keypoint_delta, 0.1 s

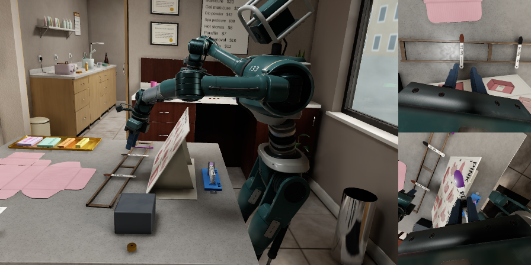R -27 211 1307, -9 99 10, 75 0 66, 12. L -254 397 1153, -29 95 8, 25 -1 97, 28. Base. Camera 547, 1 28 96, 100 -5 0

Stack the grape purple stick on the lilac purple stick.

R547528470515500519502500494 L464547506495502488510502485 B500500500
